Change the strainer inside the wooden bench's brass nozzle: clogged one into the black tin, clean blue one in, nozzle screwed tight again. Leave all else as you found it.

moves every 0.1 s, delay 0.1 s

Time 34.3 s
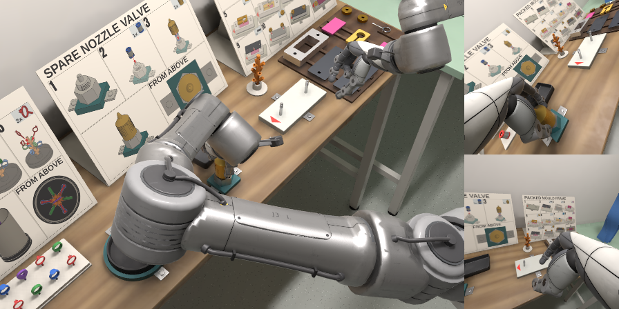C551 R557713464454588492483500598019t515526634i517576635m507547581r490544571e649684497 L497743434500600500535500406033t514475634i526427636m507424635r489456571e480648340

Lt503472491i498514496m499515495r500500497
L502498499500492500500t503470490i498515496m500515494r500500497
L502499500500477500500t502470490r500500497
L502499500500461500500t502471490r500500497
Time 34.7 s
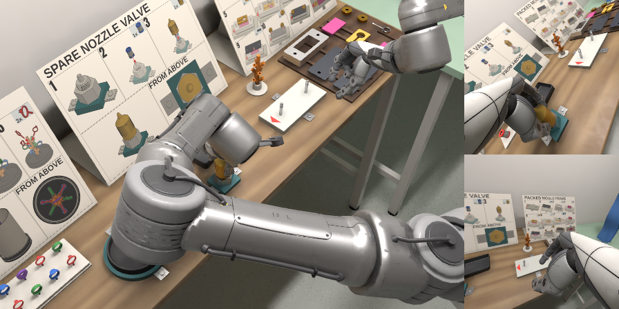C551 R557713464454588492483500598019t515526634i517576635m507547581r490544571e649684497 L497743434500600500539500408029t515472634i526428635m506426635r489456568e480648340

L502498500500450500500t503467487i498517494m499518493r500499497e505498548
L502499500500444501500t503463485i497519493m499520492r500499497
L502499500499442501500t504460483i497521493m499522491r500499497
L502498499499442501500t504459483r500499497e513506558
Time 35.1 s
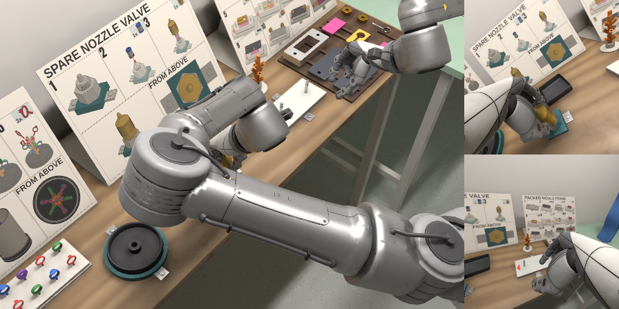C551 R557713464454588492483500598019t515526634i517576635m507547581r490544571e649684497 L497744434501600501587499451028t515472634i526428635m506426635r489455563e482648356

L502498499499442500500t504460482i497521493
L502499499499442500500t504460482r500499499
L502499499499442500500t504460482
L502499498499442500500t504460482i496521492e507518528
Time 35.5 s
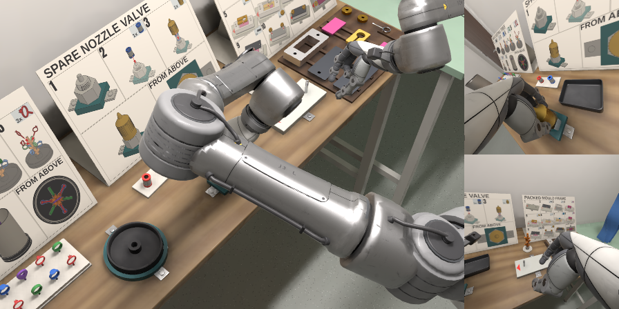C551 R557713464454588492483500598019t515526634i517576635m507547581r490544571e649684497 L497743434501600501595499531028t515471634i527428635m505427635r489454561e486652375

L502499498499443500500t503460482
L502499498499443500500t503460483
L503499498500443500500t503460482
L503499498501443499500t503460482
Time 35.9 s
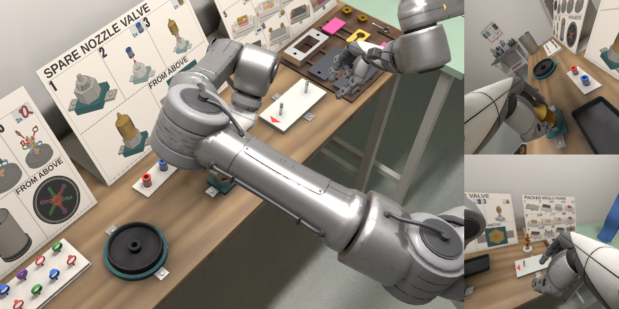C551 R557713464454588492483500598019t515526634i517576635m507547581r490544571e649684497 L497743434500600500541500591027t515471634i527428635m505427635r489454561e487659384

L503499498501443499500t503460482e493517494
L504499498501442499500t503460482
L504499498501442500500t503460482
L504499499501443499500t503459482m501520491
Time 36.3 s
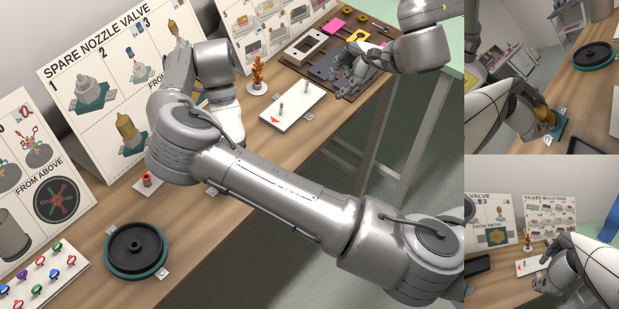C551 R557713464454588492483500598019t515526634i517576635m507547581r490544571e649684497 L497743434500600500460500592027t515472634i527429635m505428635r489454561e484666380

L504499499501443499500t503458482i496520493
L504499500501442499500t503458482
L503499500501442500500t503458481m499519491e488500454
L503499500501442500500t504458482m498519492
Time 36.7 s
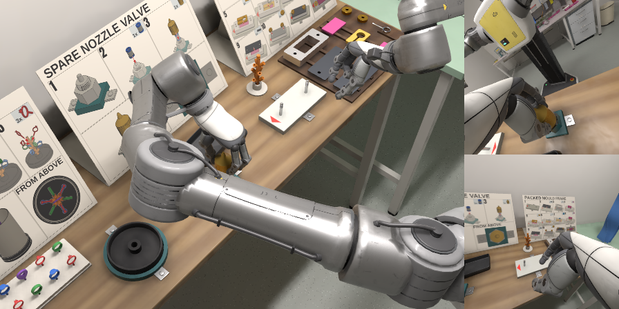C551 R557713464454588492482500598019t515526634i517576635m507547581r490544571e650684497 L497743434499600499403500523028t515473634i527429635m508428635r489454561e477669360

L503499499502442500500t504458481
L502499500502442500500t504457481i496519493e497489450
L502499500502443500500t504457481
L502499500502445500500t504458481
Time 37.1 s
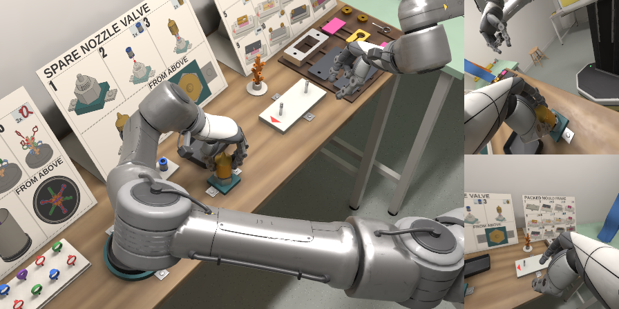C551 R557713464454588492483500598019t515526634i517576635m507547581r490544571e650684497 L497743433499600499412499452028t515473634i527429635m506428635r489454561e476666345

L502499500502450500500t504458481
L502499500502456500500t503458481
L502498500502472500500t503458481
Lt503458482
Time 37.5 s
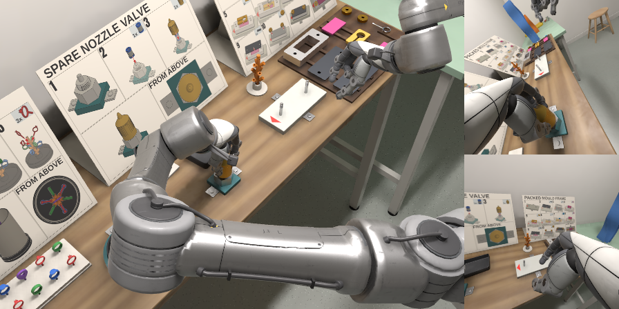C551 R557713464454588492483500598019t515526634i517576635m507547581r490544571e650684497 L497743434500600499466499406028t515472634i527429635m506428635r489454561e478656335

L502499500501498501500t503458482m500519491e501495503
Lt503458482e501496504
Lt503458482
Lt502462484i496517494m500517492r499499499
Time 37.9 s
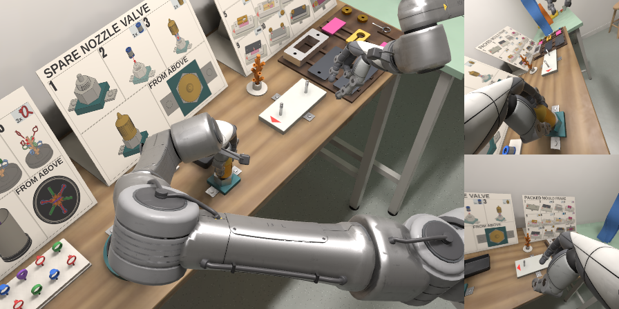C551 R557713464454588492483500598019t515526634i517576635m507547581r490544571e649684497 L497743434500600500476500403028t515472634i527429635m506428635r489454561e479652335

Lt502467488i497515495m500515494
L502498500500502500500t500487497i499506499m500506498r501500500
L502498500500503500500t500501500i501500500m499500500r501501501
L502499500500504500500
L502499499501507500500i500499500m500499500
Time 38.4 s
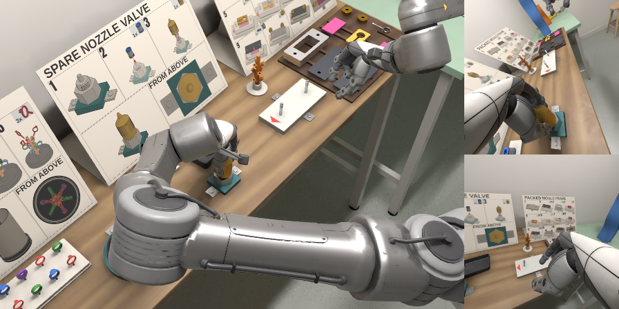C551 R557713464454588492483500598019t515526634i517576635m507547581r490544571e649684497 L497743434500600500473500404031t514475634i527428635m506427635r490454561e479653335

L502499499500517500500t500499500
L501499499500528501500t500501500i500497500m501497500
L501500500500541500500t499506500i500494500m501494500r500501502
L501500500500551500500t499507500i499492500m501492500r500501506
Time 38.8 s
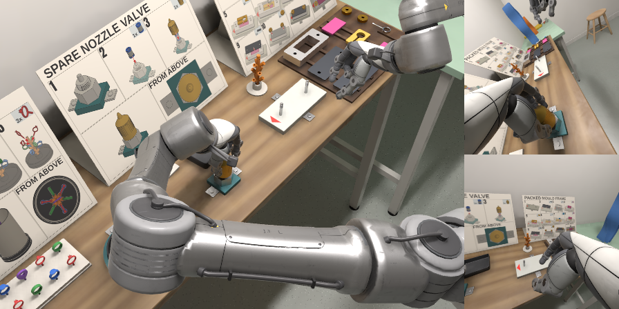C551 R557713464454588492483500598019t515526634i517576635m507547581r490544571e650684497 L497743434500600500452500412034t514476634i527427635m506425635r490454561e477659334

L502500501500556500500t499504500m500495500r500502507
L502499501500557500500m500499500r500501506
L502499500499557500500t500499500r500501505e504511555
L501499499499557501500
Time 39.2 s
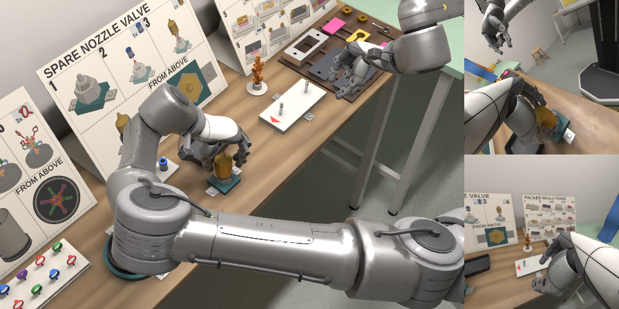C551 R557713464454588492483500598019t515526634i517576635m507547581r490544571e649684497 L497743434500600501405501470047t513481634i526419635m507418635r490456568e476668348

L501498500499558501500t500499500
L502499500498558502500t500499500
L502499501498557502500e517496549
L501499500499557502500
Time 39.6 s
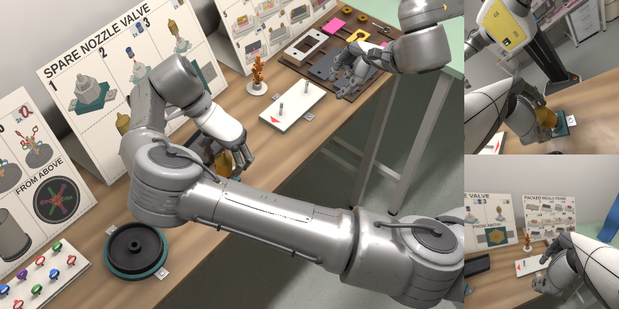C551 R557713464454588492483500598019t515526634i517576635m507547581r490544571e649684497 L497743434502600502413500550045t514480634i526419635m507419635r490457571e479670368

L501498500499557502500
L501498500499558503500
L501498500499558503500e516478524
L500498500500558503500e515471517
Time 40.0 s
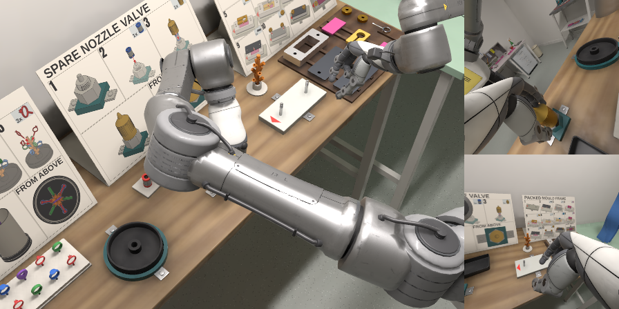C551 R557713464454588492483500598019t515526634i517576635m507547581r490544571e649684497 L498743434502600501477500597045t514480634i526419635m507419635r490457571e484666381

L500497500500557502500
L500497499500557502500e507478501
L500498499500558502500
L500498500500558502500
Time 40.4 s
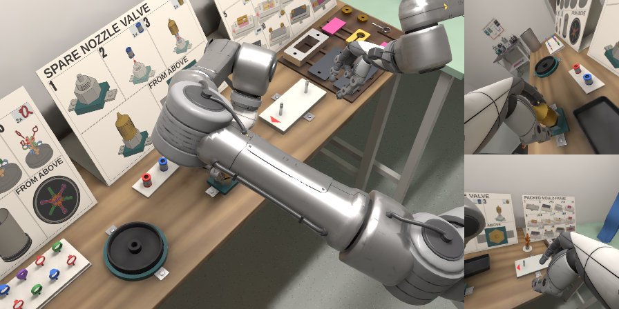C551 R557713464454588492483500598019t515526634i517576635m507547581r490544571e649684497 L498743434502600500556499583045t514480634i526419635m507419635r490457571e488656383

L500498500501558501500
L500498500501557501500
L500498499501557501500
L500498499501557501500
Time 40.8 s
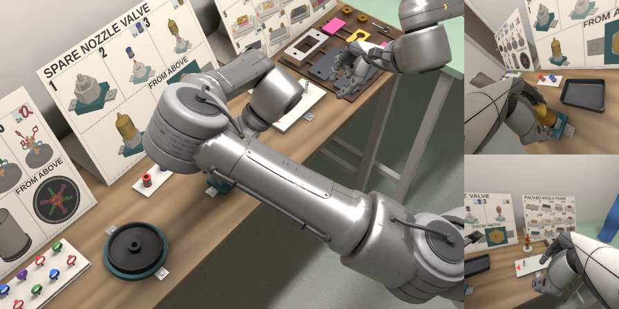C551 R557713464454588492482500598019t515526634i517576635m507547581r490544571e649684497 L497743434501600499599499515045t514480634i526419635m507419635r490457571e486649374

L501498499501558500500
L501498499501558500500
L501498499501556500500
L501499499501553499500e496501455
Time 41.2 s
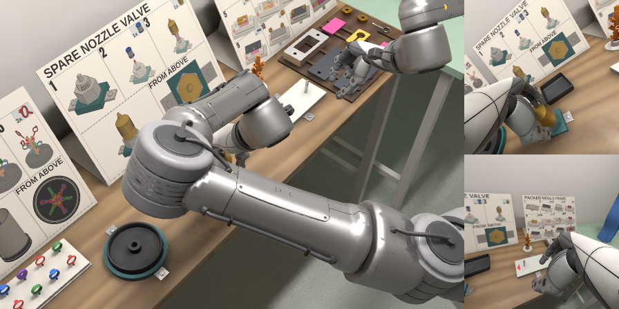C551 R557713464454588492482500598019t515526634i517576635m507547581r490544571e649684497 L498743434500600498578499438045t514480634i526419635m507419635r490457571e481648353

L500498499502537499500
L500497500503517499500
hold
hold
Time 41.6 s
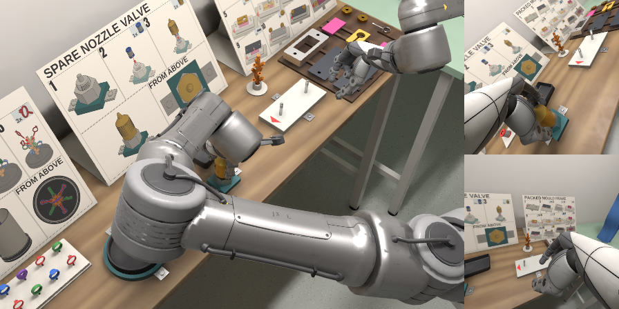C551 R557713464454588492483500598019t515526634i517576635m507547581r490544571e650684497 L497743433499600499536499407045t514480634i526419635m507419635r490457571e480648340

Lm500501500
Lt501496500i500504500m500504500
Lm500505500
L501499500t501496500i500504500m500505500
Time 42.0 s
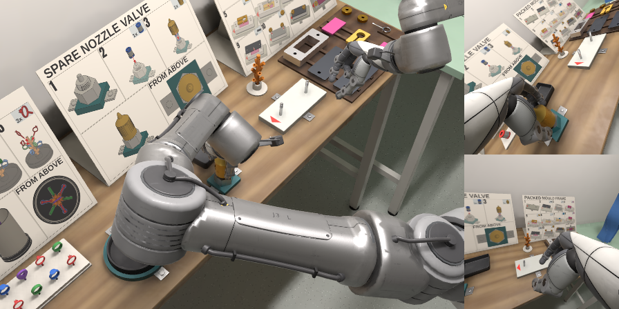C551 R557713464454588492483500598019t515526634i517576635m507547581r490544571e649684497 L497743434500600500536500407043t514479634i526419635m507420635r490457571e480648339

Lt501496500i500504500m500505500
Li500504500m500505500
Lt501497500i500504500m500501500
Lt500501500i500504500
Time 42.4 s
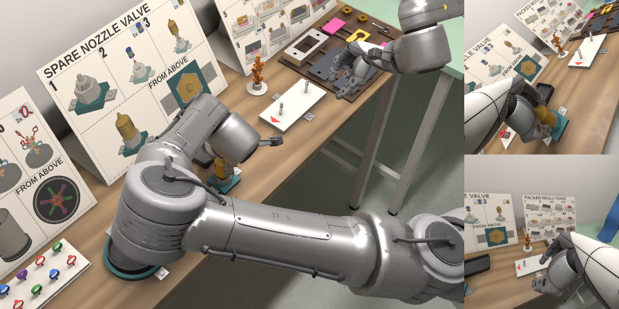C551 R557713464454588492483500598019t515526634i517576635m507547581r490544571e649684497 L497743434500600500536500407033t514475634i526425635m507425636r490457571e480648339

Lt500497500i499501500m500503499
Lt502480495i498508498m499511496r500500498
Lt503468490i498514496m499517494r500500497
L502499499500489500500t503469490i498515496m499516494
L502499500500474500500t503469490i498515496m500517494r500500497
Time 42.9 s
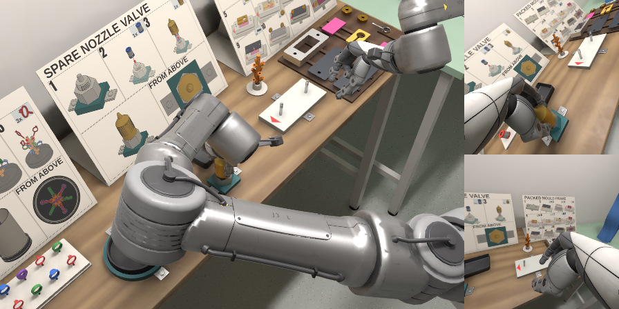C551 R557713464454588492483500598019t515526634i517576635m507547581r490544571e649684497 L497743434500600500537500407029t515472634i526427635m506426635r490457569e480648339

L502499500500459501500t503469489i498516495m500518493r500500497e503497537
L502499500500448501500t503464486i498518494m499520492r500500497
L502498500500443501500t504461483i497520493m499522491r500500497
L502499500499442500500t505458482i496521493m499523490r500499497e511503560
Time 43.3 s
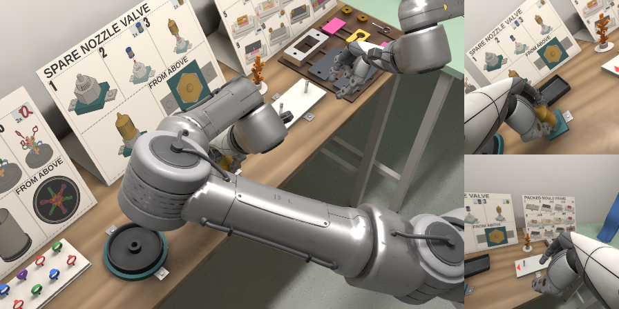C551 R557713464454588492483500598019t515526634i517576635m507547581r490544571e649684497 L497743434501600501584500445028t515472634i527428635m506426635r490457565e481648351

L502499500499442500500t504459482r500499497
L502499499499442501500t504459482
L502499499499442501500t504459481r499499498
L502499499499442500500t504459481i497522492e510516536
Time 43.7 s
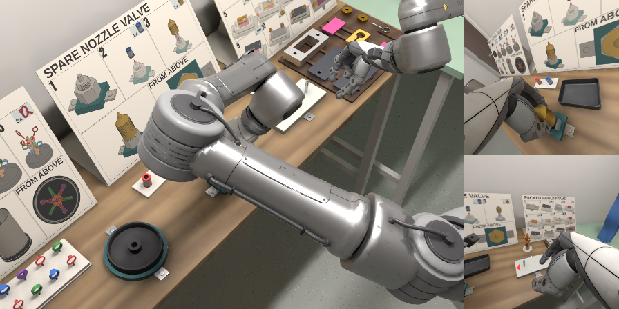C551 R557713464454588492483500598019t515526634i517576635m507547581r490544571e649684497 L497743434500600501597500525028t515471634i526427635m507426635r490455562e485650372

L502499498499442500500t504459482r499499499
L502499498500442500500t504459482r500498499
L502499498500443499500t504459482
L503499498500443499500t504459482
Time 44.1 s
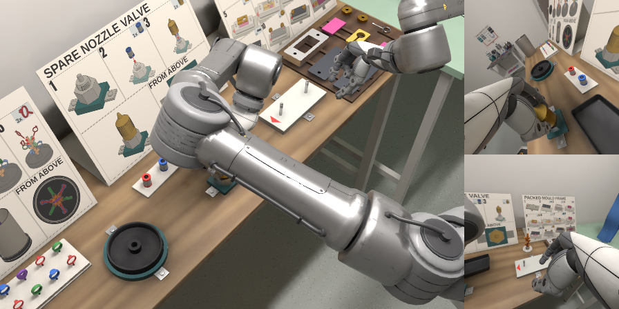C551 R557713464454588492483500598019t515526634i517576635m507547581r490544571e649684497 L497743434499600500546500589028t515471634i528428635m507426635r489454560e488657383

L503499498500443499500t504459482e495519499
L503499498500443500500t504459482
L504499498501443500500t504459481
L504499499501443500500t504458482
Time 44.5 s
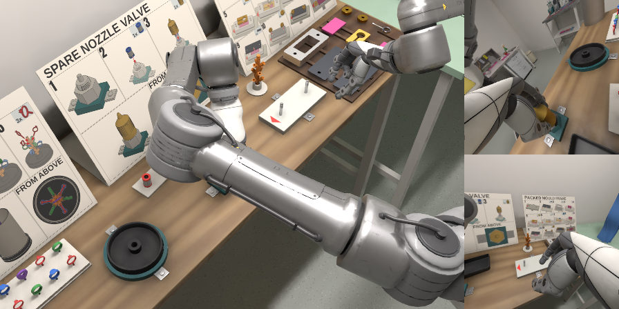C551 R557713464454588492483500598019t515526634i517576635m507547581r490544571e649684497 L497743434499600499466501594028t515472634i528428635m507427635r489453560e485664382

L503499499501443499500t504458482i495520493
L503498499501442499500t505457481e486505463
L504498499502442500500t505457481
L504498500502443500500t505457481m499521491
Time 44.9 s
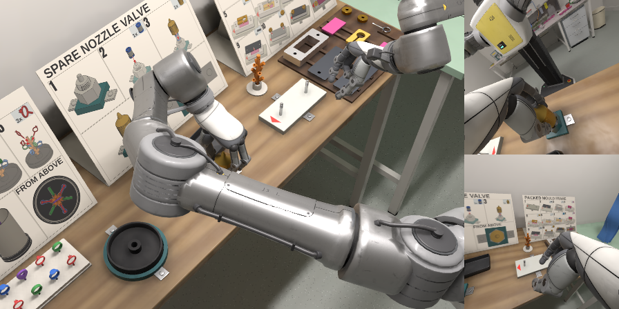C551 R557713464454588492482500598019t515526634i517576635m507547581r490544571e649684497 L497743433500600499408500538028t515473634i526428635m507428635r489453560e480668369

L503497500502443499500t505457481
L503497500502442499500t505457481
L503497500502442500500t505457481
L502496500502443500500t505457481e502482458
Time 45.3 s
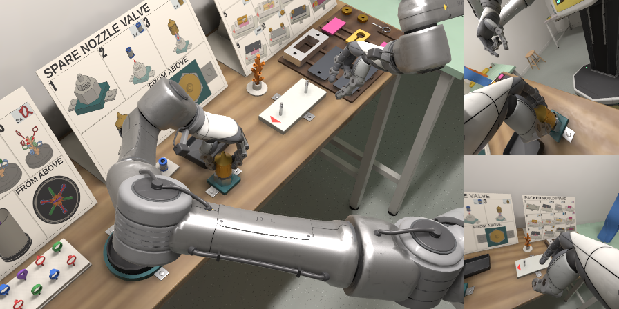C551 R557713464454588492483500598019t515526634i517576635m507547581r490544571e650684497 L497743433500600499409499458028t515473634i526429635m507428635r489453560e476666349

L502496500502446500500t504457481
L502496500501450501500t504457481
L502496500502458501500t504457481
L502495500502476501500t504457481
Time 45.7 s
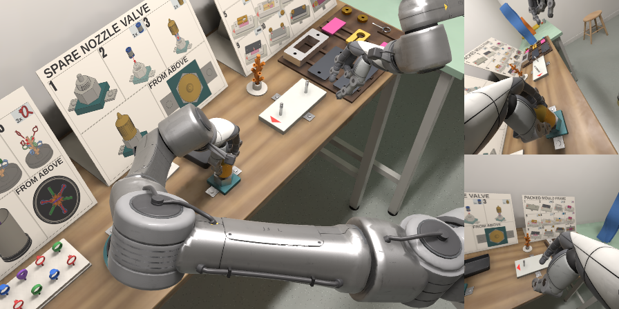C551 R557713464454588492483500598019t515526634i517576635m507547581r490544571e650684497 L497743434500600498463498407028t515472634i526428635m507427635r489453560e478657335

Lt504457481
Lt504458481
Lt504458481
R499500498 L502496500t504458482
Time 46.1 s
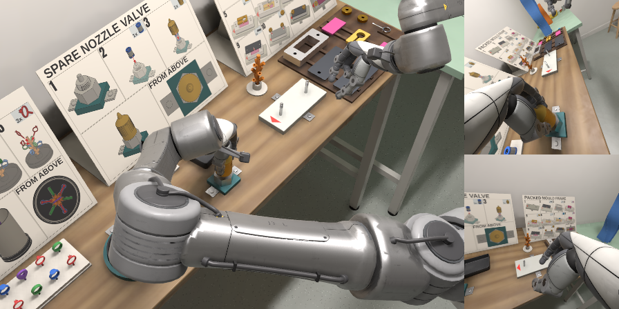C551 R557713464454588492483500598019t515526634i517576635m507547581r490544571e649684497 L497742434500600499476499403028t515472634i526428635m507427635r489453560e479652335

R491502494500498501500 L502491500501500500500t504458482
R481505488500497501500 L502484499t504458482
R469508482499495502500 L502477499t504458482
R461510478499494502500 L500471498500500501500t504458482
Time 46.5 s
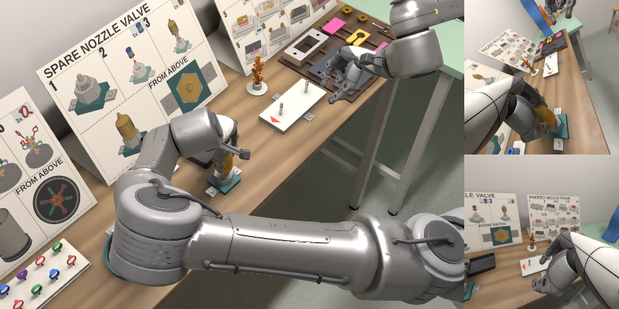C551 R551714460454588490480500598019t515526634i517576635m507547581r490544571e645685496 L497738434500600500476500403028t515472634i526428635m507427635r489453560e480651333

R457511477499494503500 L496464494501500502500t504458482
R457511476500493503500 L491461486502500504500t504458482
R457511475500493503500e465513484 L482466474504500507500t503458482
R456511475499493503500e466515482 L474473465505500510500t503458482
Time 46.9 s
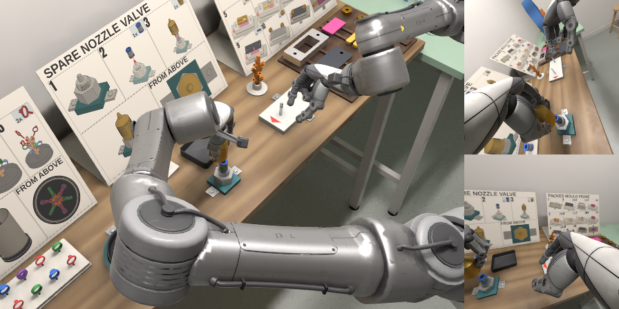C551 R533719451453587485470500595019t515526634i517576635m507547581r490544571e631688491 L494724430496600503476502403028t515472634i526428635m507427635r489453560e482647326

R456512475499493503500e468515481 L470478461505500511500t503458482
R457512477499494504500 L469480461505500511500t503458482
R459515478499494504500 L470481461506500511500t503458482
R465517481500495503500 L470481461506500512500t503458482
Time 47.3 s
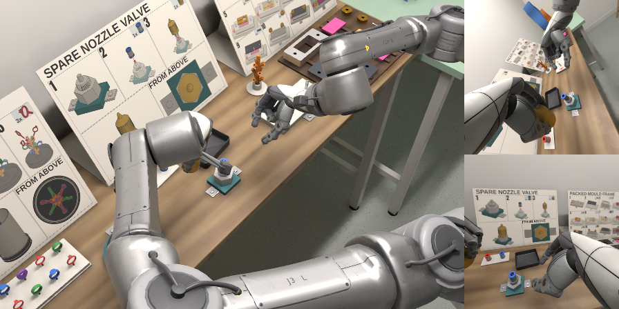C551 R514725440452585479462501592019t515526634i517576635m507547581r490544571e617693483 L480716414481598511475506403028t515472634i526428635m507427635r489453560e487650304

R479519488500497502500 L470480461505500512500t503458482
R493518495 L473481464504500510500t503458482e518519464
R501511501 L479485472504500508500t503458482
L486489481503500506500t503458482
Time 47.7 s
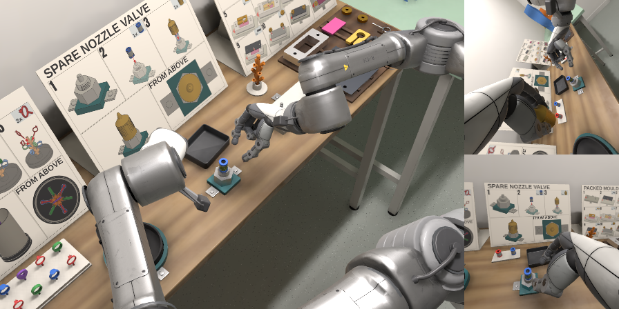C551 R506733436451584477458500591019t515526634i517576635m507547581r490544571e610697478 L468708399466592519474510404028t515472634i526428635m507427635r489453560e496658286

R502499501500500501500 L493494490t503458482
L499497497t503458482
Lt503458482
Lt503458482
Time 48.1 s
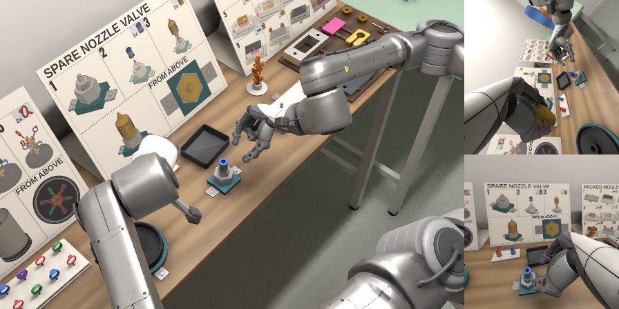C551 R506733436451584477458500591019t515526634i517576635m507547581r490544571e611698478 L465707396463591520473511404028t515472634i526428635m507427635r489453560e499661281

Lt503458482
Lt503458482
Lt502458482
R502498500 L502497500t502458482
Lt502458482
Lt502458482
Lt502458482
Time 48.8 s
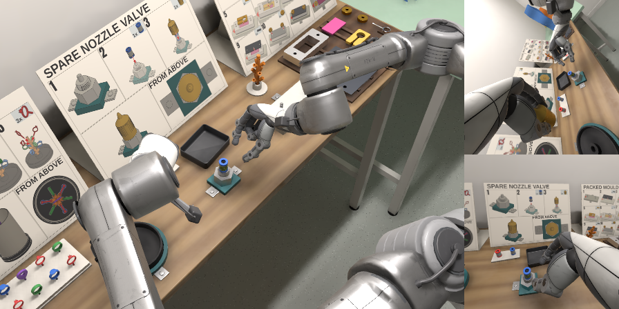C551 R507733436451584477458500591019t515526634i517576635m507547581r490544571e611698478 L465707396463591520473510404028t515472634i526428635m507427635r489453560e499661281

Lt502458482
R498503499 Lt502458482
R493509498 Lt502458482
R488514496e490496493 Lt502458482
R486516495500499500500e488496491 Lt502458482
R486515497e489500491 Lt502458482
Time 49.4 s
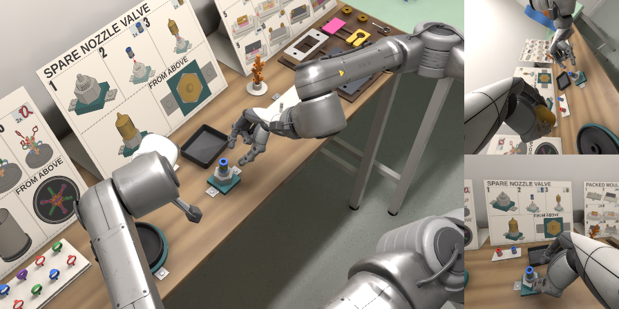C551 R503737435451584477458500591019t515526634i517576635m507547581r490544571e609698477 L465706396463591520473510404028t515472634i526428635m507427635r489453560e499661281

R489514497e490502491 Lt502458482
R493509498e493499494 L503498500t502458482
Re496497497 Lt502458482
Lt502458482
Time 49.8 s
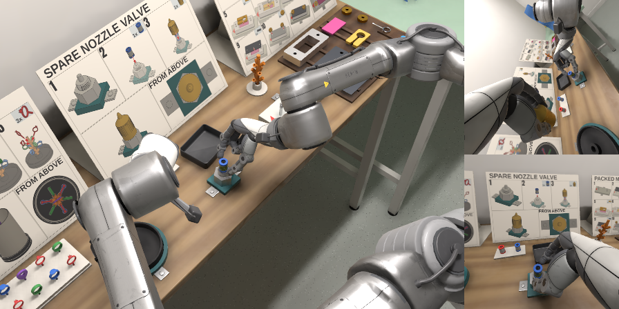C551 R498742434451584477457500590019t515526634i517576635m507547581r490544571e605698474 L465707396463591520473510404028t515472634i526428635m507427635r489453560e499661281

Lt501458482
Ri500501500 Lt501458482
Rt500503500i499498500 Lt501458482
Rt501504500i500497500 Lt501458482
Lt501458482
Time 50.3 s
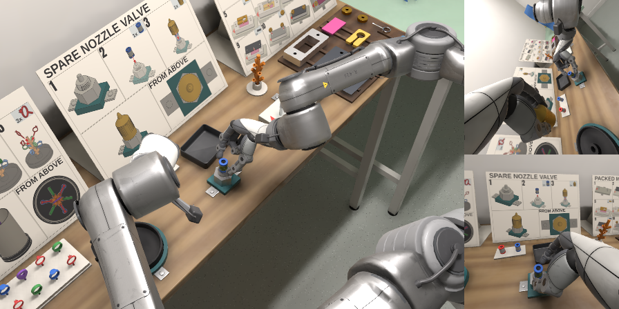C551 R498743434451584477457500590018t515527634i516575635m507547581r490544571e605697474 L465707396463591520473510404028t515472634i526428635m507427635r489453560e499661281

Rt500503500i500496500 Lt501458482
Rt500503500 Lt501458482
Ri499497500 Lt501458482
Rt500503500i500496500 Lt501458482
